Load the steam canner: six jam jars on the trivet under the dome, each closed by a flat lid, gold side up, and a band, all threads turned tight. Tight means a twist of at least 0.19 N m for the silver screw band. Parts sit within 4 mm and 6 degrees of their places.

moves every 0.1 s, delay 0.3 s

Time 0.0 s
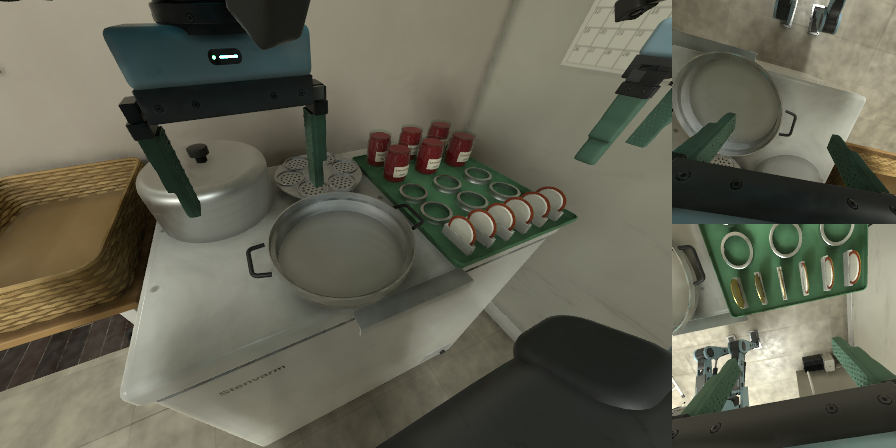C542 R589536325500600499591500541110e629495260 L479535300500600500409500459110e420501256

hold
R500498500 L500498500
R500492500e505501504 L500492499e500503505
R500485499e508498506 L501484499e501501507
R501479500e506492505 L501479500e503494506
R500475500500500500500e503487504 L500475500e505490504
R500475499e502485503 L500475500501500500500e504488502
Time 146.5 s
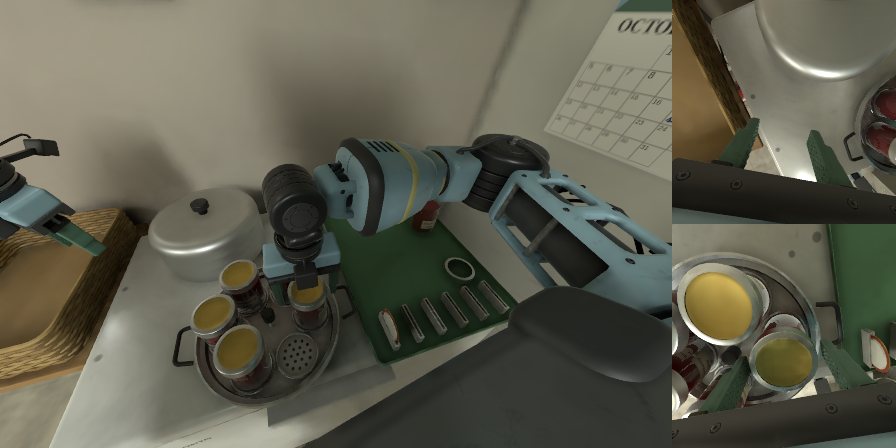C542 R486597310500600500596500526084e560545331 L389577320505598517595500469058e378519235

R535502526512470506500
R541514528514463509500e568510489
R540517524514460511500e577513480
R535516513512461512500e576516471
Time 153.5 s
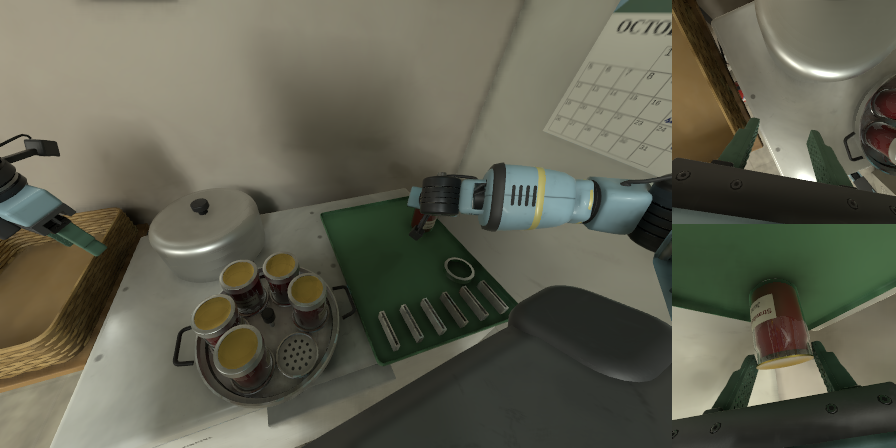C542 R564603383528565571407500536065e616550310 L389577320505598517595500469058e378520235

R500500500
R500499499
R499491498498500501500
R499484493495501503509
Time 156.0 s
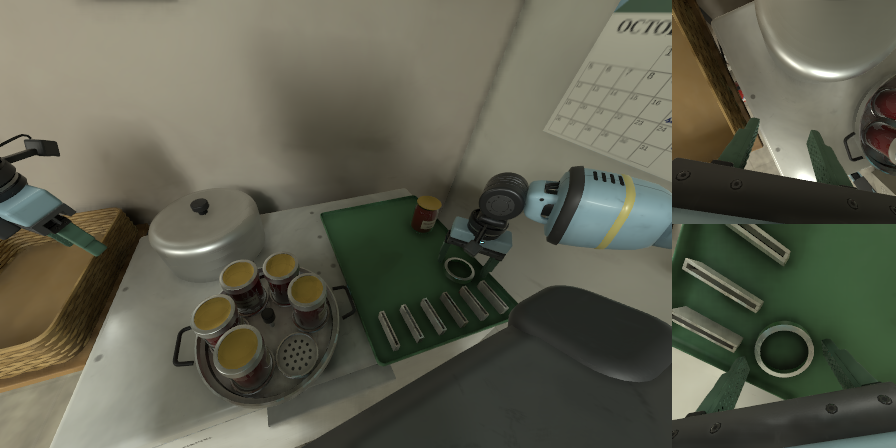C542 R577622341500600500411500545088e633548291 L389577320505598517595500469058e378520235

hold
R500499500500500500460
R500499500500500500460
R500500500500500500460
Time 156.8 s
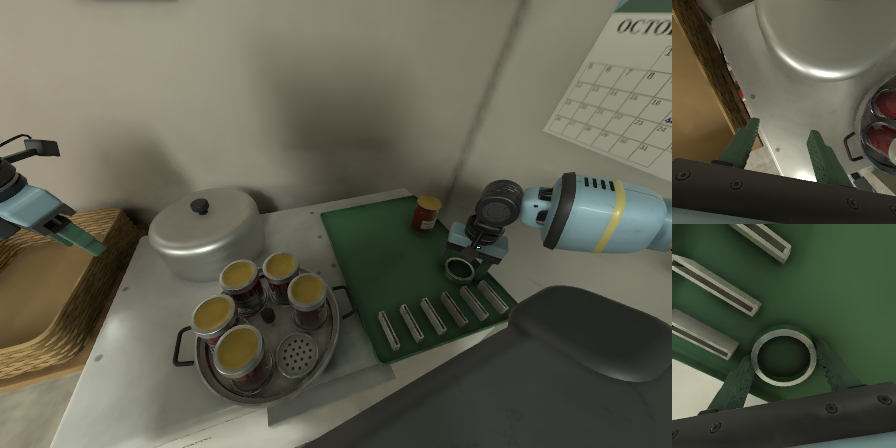C542 R577624341500600500411500545071e632549291 L389577320505598517595500469058e378520235

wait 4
R500492502
R499482504500498500500
R496469509500492500500
R494459515500487500500
R493453520499480500500
R492454524499475500500
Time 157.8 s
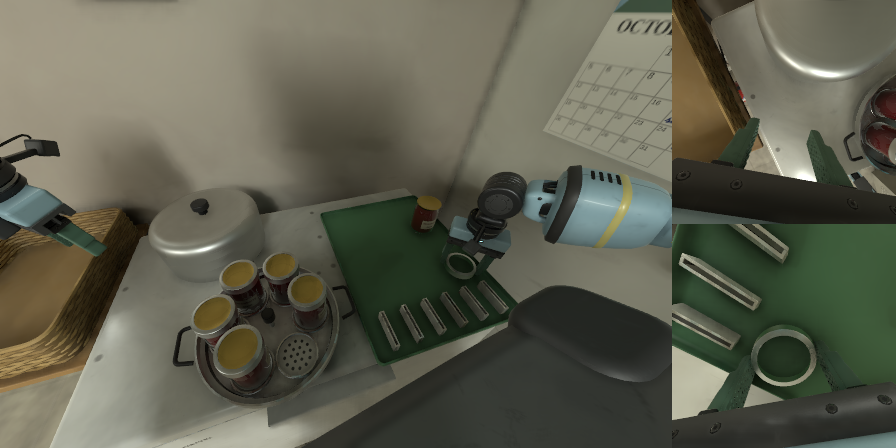C542 R576616343500600500409500540071e632548292 L389577320505598517595500469058e378520235

R488462531500478500500
R486473539500483500500
R485489544500485499500e471496532
R485502544501486499500
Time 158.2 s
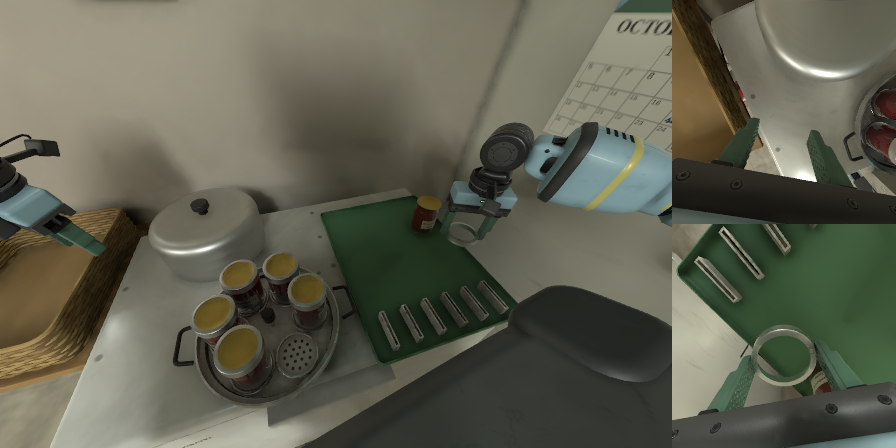C542 R572597354500600500400500509071e627546300 L389577320505598517595500469058e378520235

R488507534501490500500
R492507521501495500500
R497504510501498500500
hold
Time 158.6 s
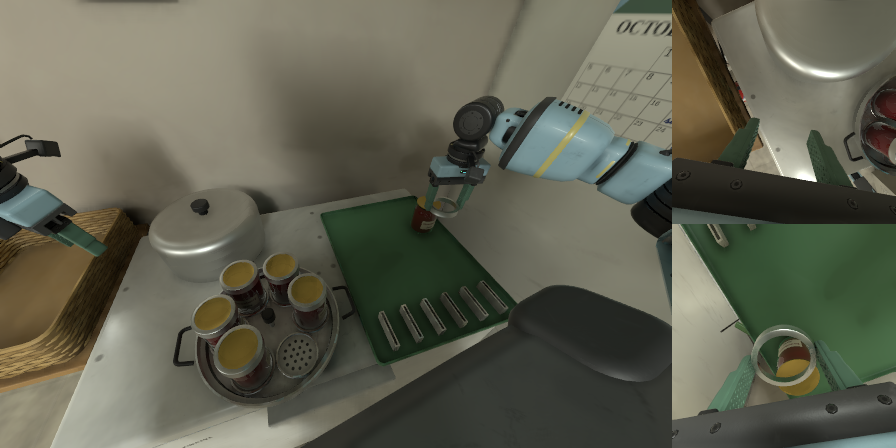C542 R566595372500600499401500489071e614546312 L389577320505599516595500469058e378520235

hold
hold
R499501508
R499501516
R498503519
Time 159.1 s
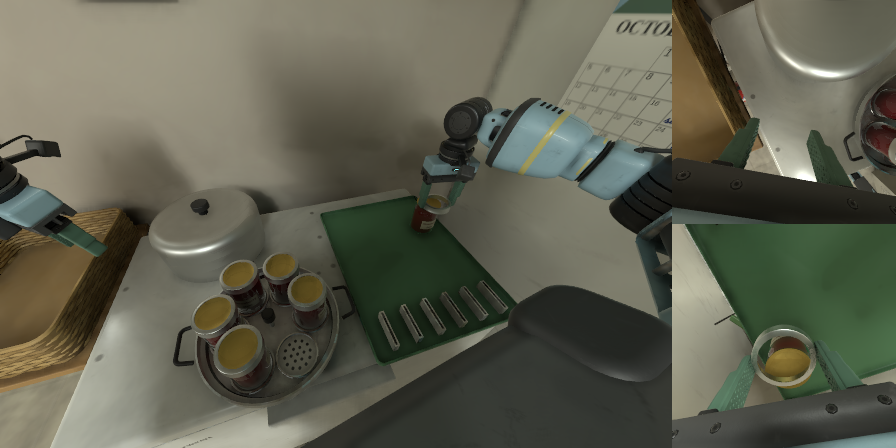C542 R565596375500600500401500487071e612547314 L389577320505598517595500469058e378520235

R498505517
R499508511
R500510504
R500510500
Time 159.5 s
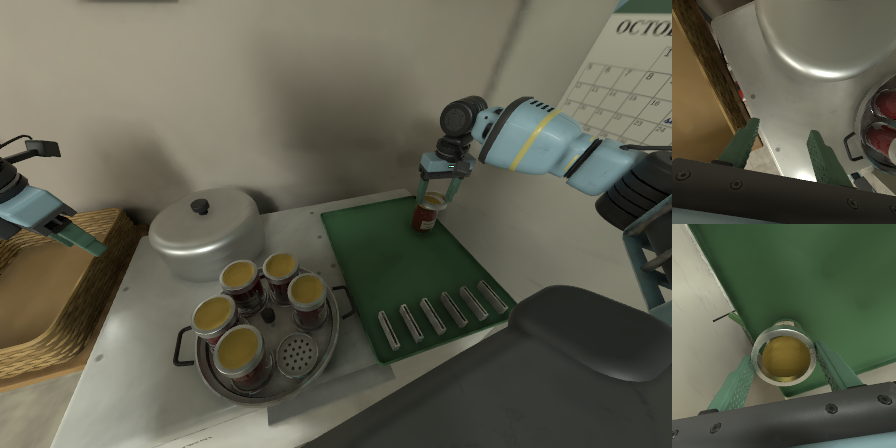C542 R565597381500600499401500487071e607547318 L389577320505598517595500469058e378520235

R500509500500504500500
R500507500500523500500
R499505500501543501500e502499499
R501505500500552500500e501498500
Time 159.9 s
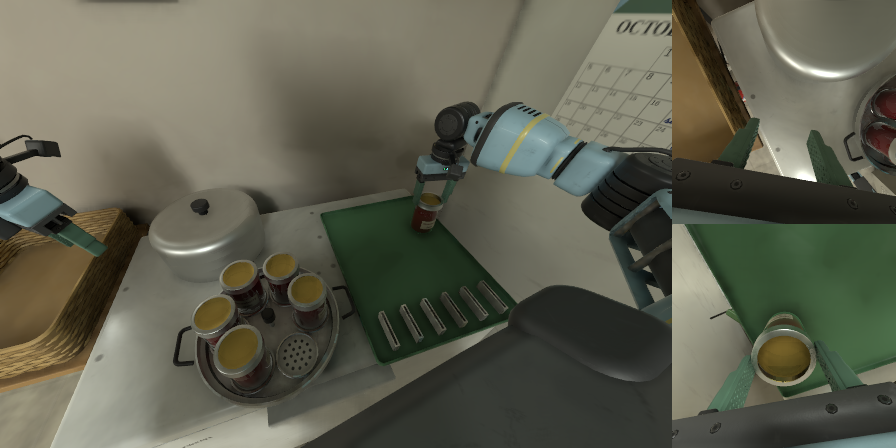C542 R564601383500600500401500488071e606549318 L389577320505598517595500469058e378520235

R501505500499554500500e500501500
R501505500500555501500e500502501
R501505500500555501500e501501500
R500505500500555501500
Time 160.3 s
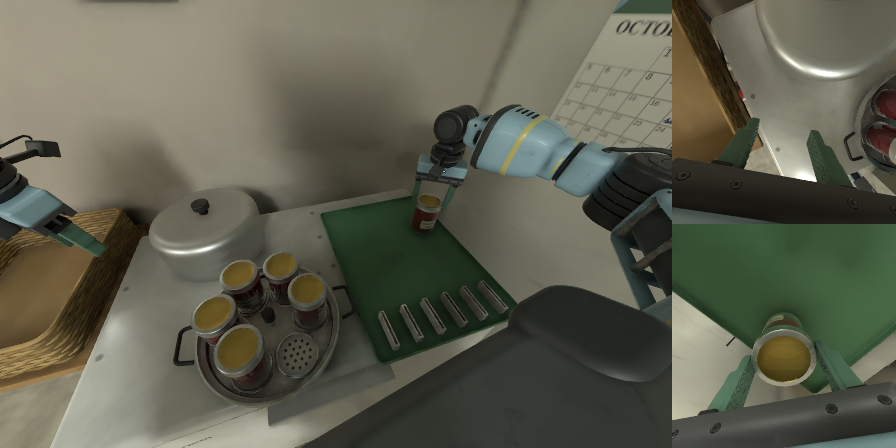C542 R564602383501600500413500549071e606548319 L389577320505598517595500469058e378520235

R500505500500555501500
R500505500500554501500
R501505500500554500500
R501505500500555500500e501499499
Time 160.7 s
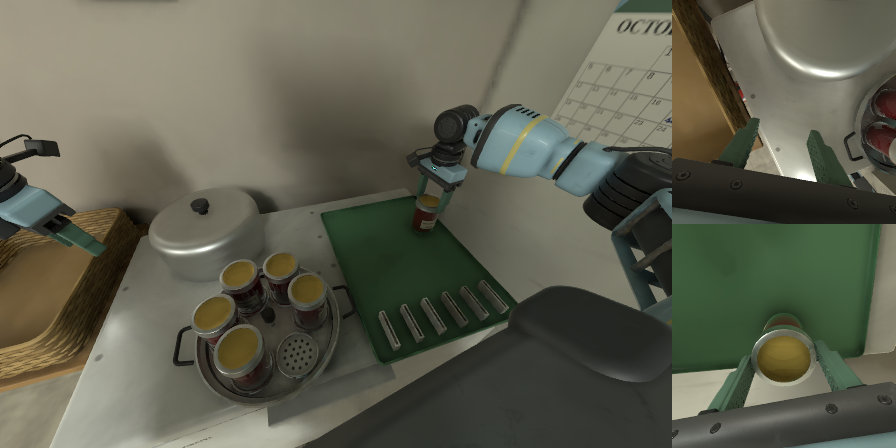C542 R565602383501600500478500597071e606548318 L389577320505598517595500469058e378519235

R501505499500555500500e502498498
R500505499500555500500e501501499
R500505500500555500500e500502500
R500505500499555500500e500502499
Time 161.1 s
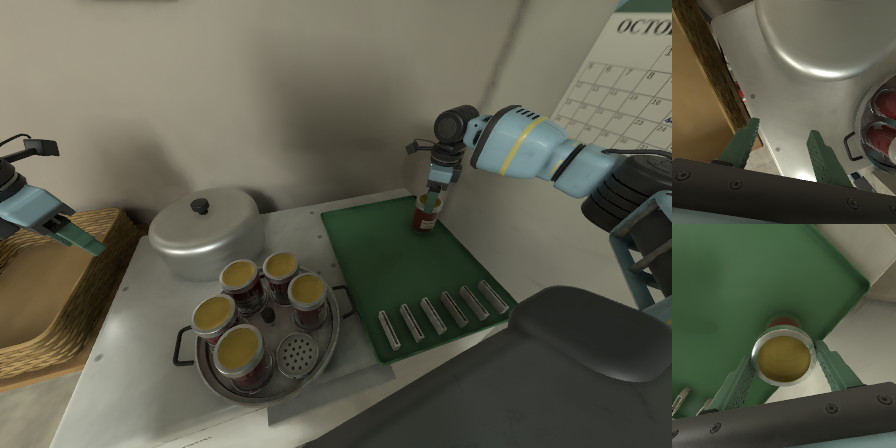C542 R564602383500600500556500583071e606548318 L389577320505598517595500469058e378519235

R500505499500554501500e501502500
R500505499500554501500e502501499
R500505499499555501500
R500505500499555501500
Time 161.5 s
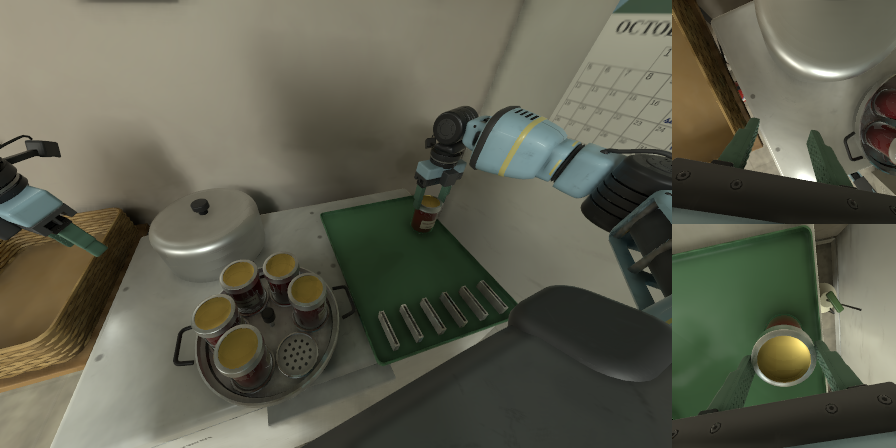C542 R564603383501600500599499515071e606549318 L389577320505598517595500469058e378520235

R500505500500555501500
R500505500500554501500
R500505500500554501500e501500499
R500505500500555501500e502498498
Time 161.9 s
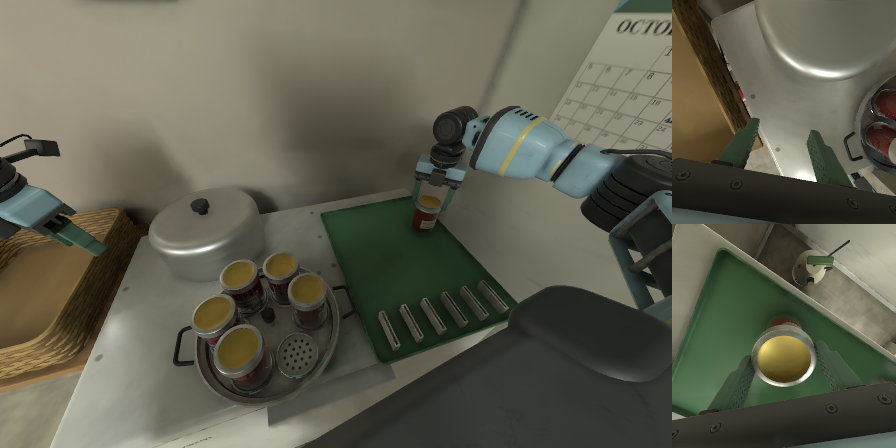C542 R564603383501600500578499437071e606549319 L389577320505598517595500469058e378520235

R500505500501555501500e502500499
R500505500501555501500e503502498
R500505500500551501500e501502500
R500503500500532500500
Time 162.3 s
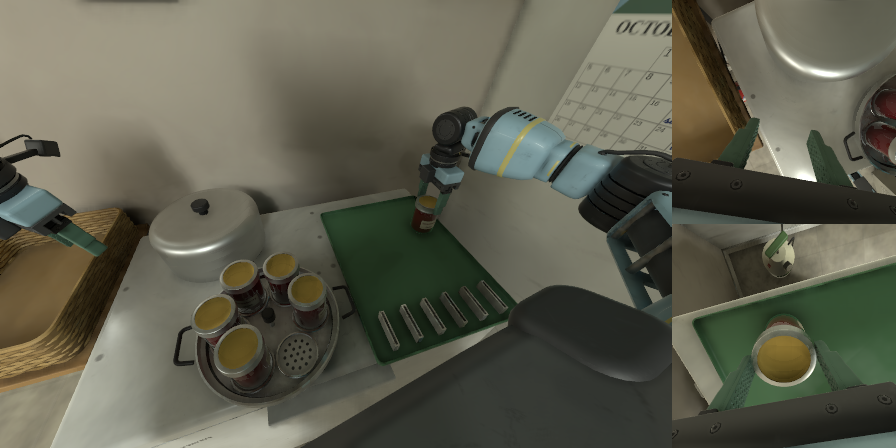C542 R564603383501600499507499400071e606549319 L389577320505598517595500469058e378520235

R500501500500511500510
R500501500500502500500
hold
hold
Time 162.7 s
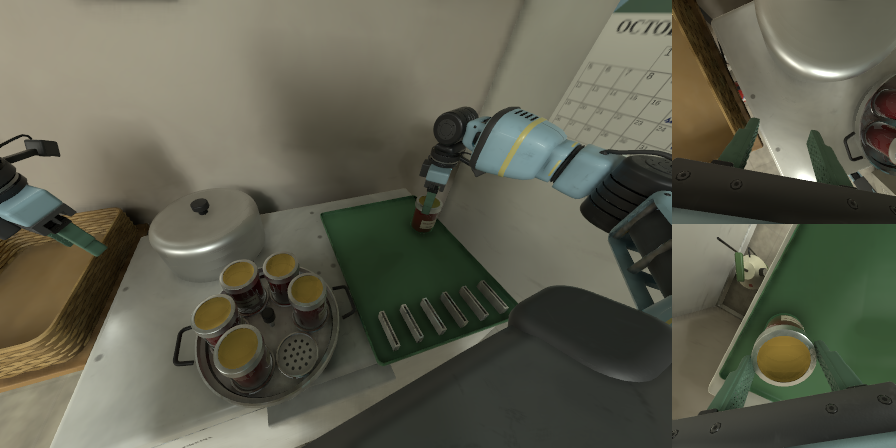C542 R564603383500600500450500413071e606549318 L389577320505598517595500469058e378520235

R500499500500497500500
R500500500500482500500
R500500500500466500500
R501500500500453500500
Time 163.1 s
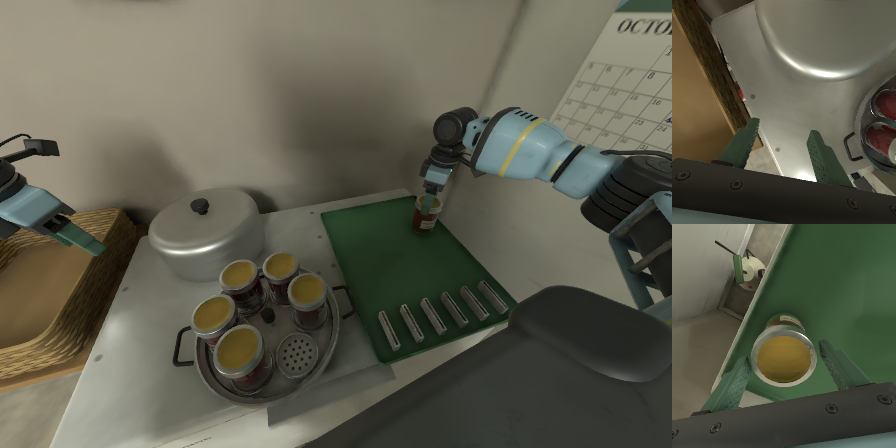C542 R564603383500600500450500413081e606549318 L389577320505598517595500469058e378519235

R501500500500446500500
R500501500500444499500e499497501
R500501500501443500500
R500500500500443500500
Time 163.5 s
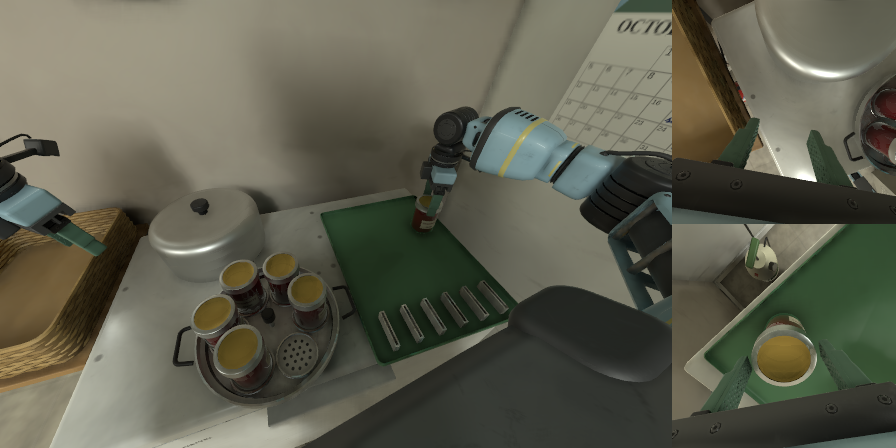C542 R564603383500600500505500400081e606550318 L389577320505598517595500469058e378519235

R500500499500444499500
R499500500500450500500
R500500500500459500500e500497500
R500500500500476500500
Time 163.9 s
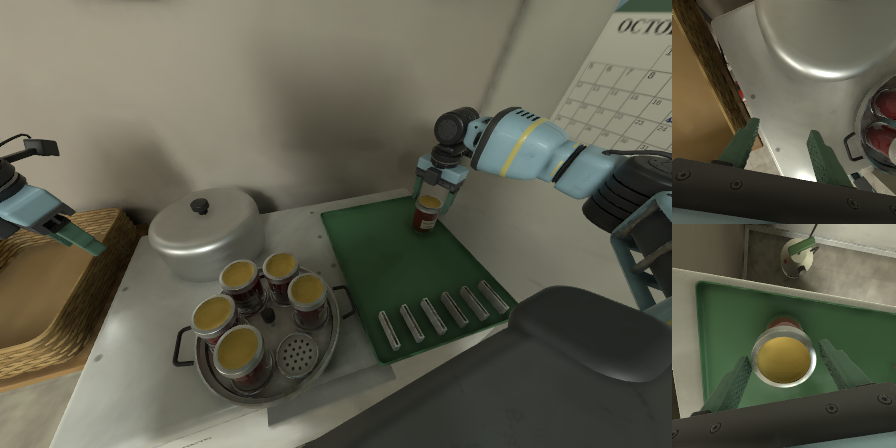C542 R564603383500600500579500439081e606549318 L389577320505598517595500469058e378519235

R500500500500492500460
R501501500500499500460
R500500500500500500460
R500500500500500500490
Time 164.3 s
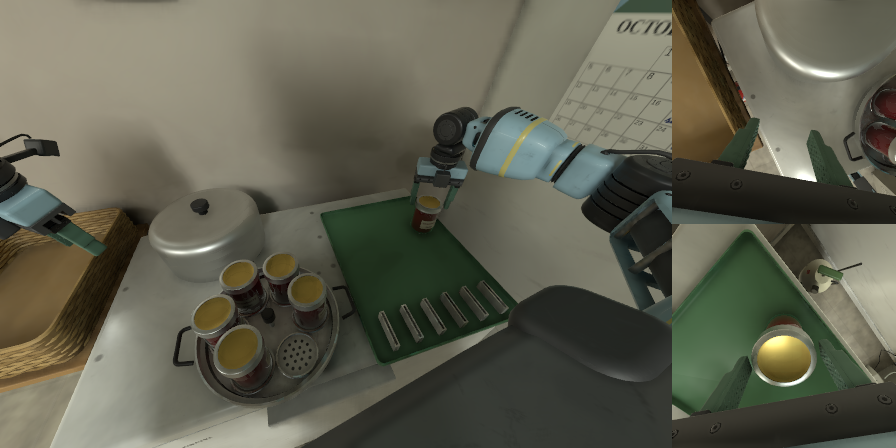C542 R564603383500600500599500484080e606549318 L389577320505598517595500469058e378520235

R500500500500500500490
R500502500500500500490
R500504500
hold
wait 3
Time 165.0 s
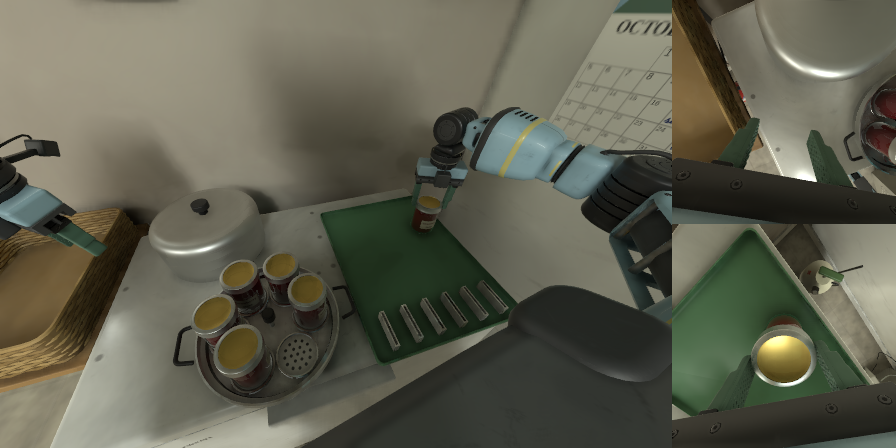C542 R564603383500600500599500484071e606549318 L389577320505598517595500469058e378520235

R500506500500508500500
R500508500500521500500
R500510500500531500500
R500512500499536500500
R500513500499534501500
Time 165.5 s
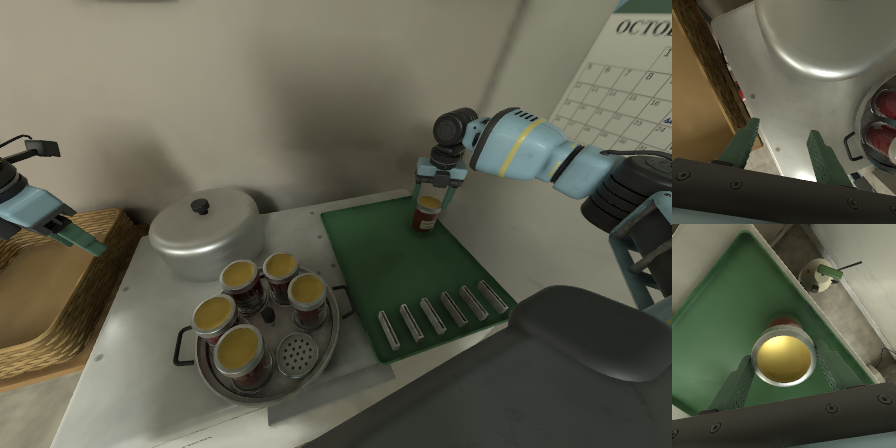C542 R564603383500600500595500470071e606549319 L389577320505598517595500469058e378520235

R501513500499529501500
R501513500499525500500
R501513500499523500500
R501512500499519500500
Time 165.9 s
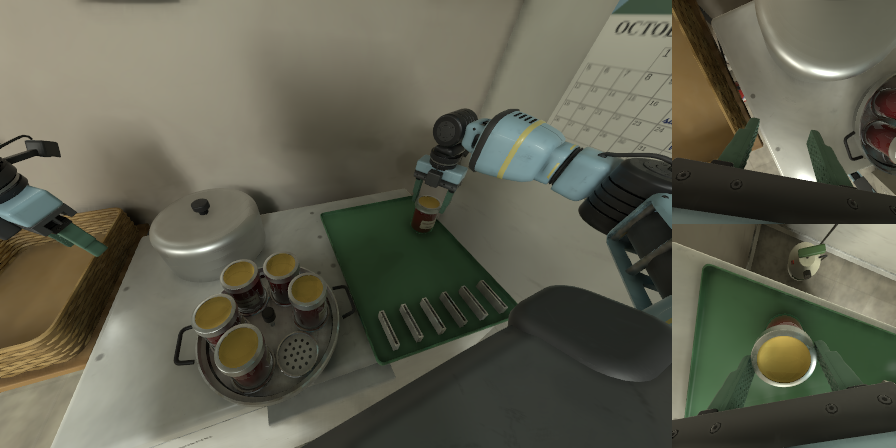C542 R564604383500600500570501429071e606550319 L389577320505598517595500469058e378520236

R501512500499514500500
R501513500499510499500
R501513500499509499500
R501513499499508500500
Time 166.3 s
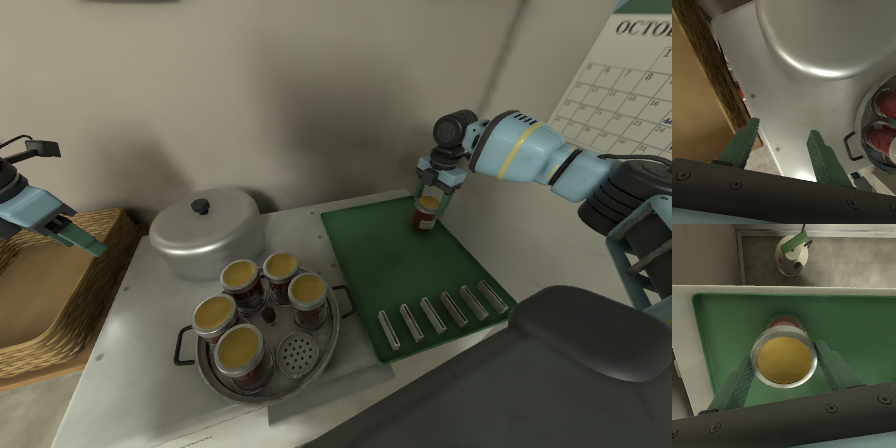C542 R564604383499600500549501413071e606551319 L389577320505598517595500469058e378520235

R501512499499508500500
R501512499500508500500
R501511500500508500500
R501512500499508500500
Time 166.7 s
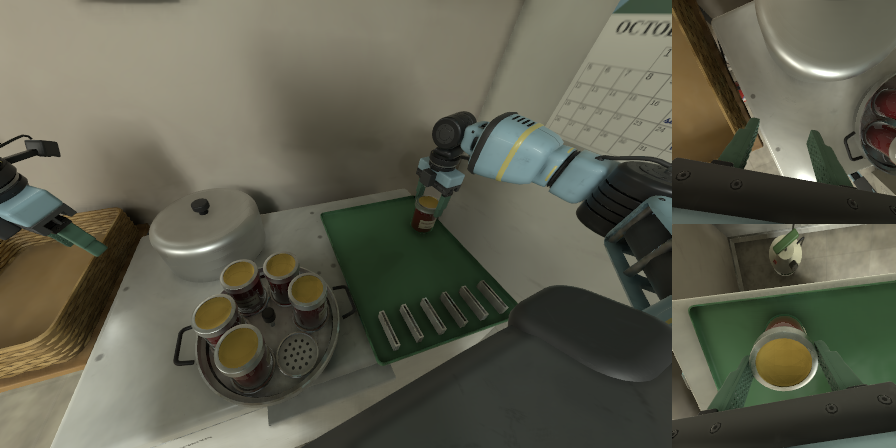C542 R564606383500600500538500408071e606551318 L389577320505598517595500469058e378520235

R500513500500508500500
R501513500500508500500
R500501502500499500500
hold
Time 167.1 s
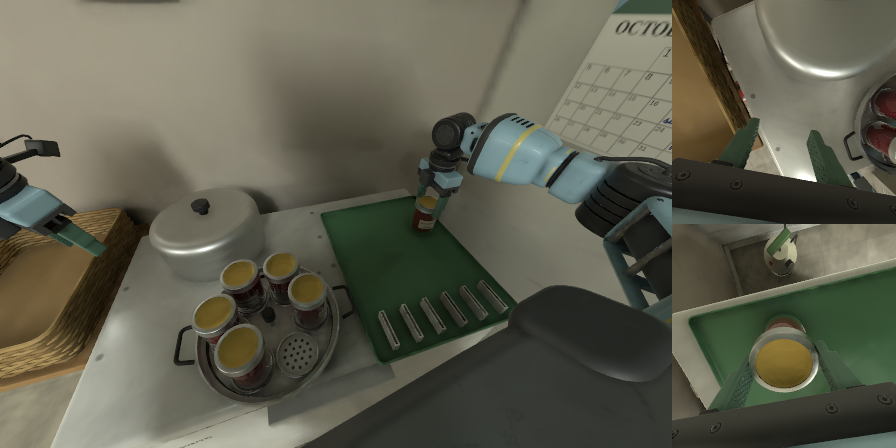C542 R564606384500600500528500404070e606552319 L389577320505598517595500469058e378520236

hold
hold
hold
R500492500
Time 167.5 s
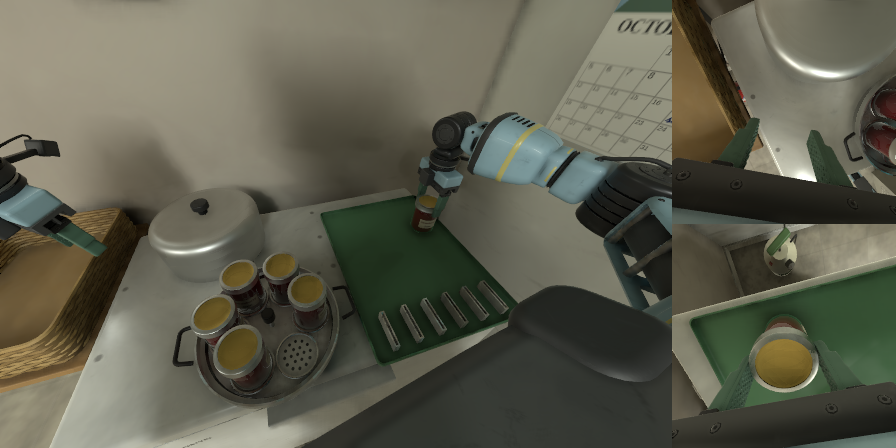C542 R564606383500600500529500404070e606551318 L389577320505598517595500469058e378519235

R499481498499500500500
R490468488500498500500
R480462477500496500500
R475457473500495500500
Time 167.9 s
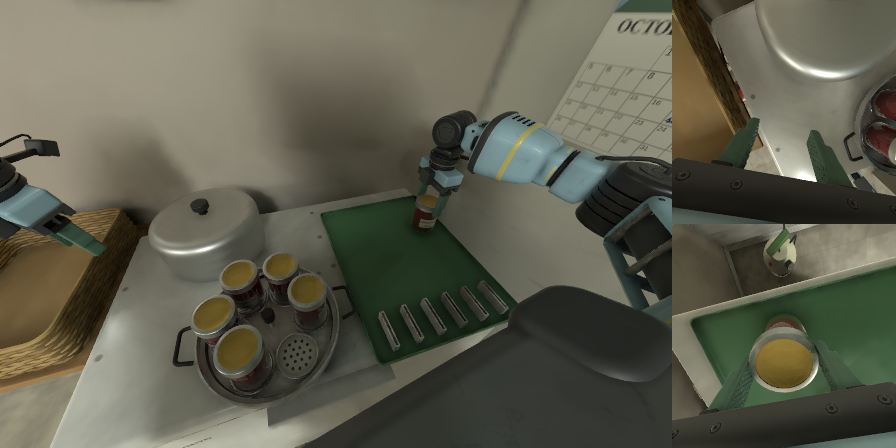C542 R564602383500600500529500404070e606550318 L389577320505599517595500469058e378519235

R473457472499494500500
R472458471500492500500e495485503
R472459470500491500500e496484502
R471461468500491501500e491486505
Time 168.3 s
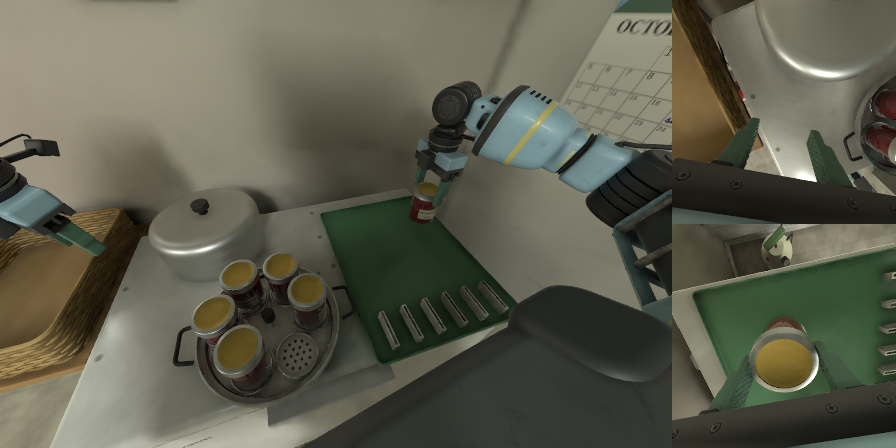C542 R554585372500600500536500407070e606546318 L389577320505598517595500469058e378520235

R469466465499490500500e491484504
R466470464500489500500e490474503
R464477462500489500500e488477504
R463482460500489500500e485478505
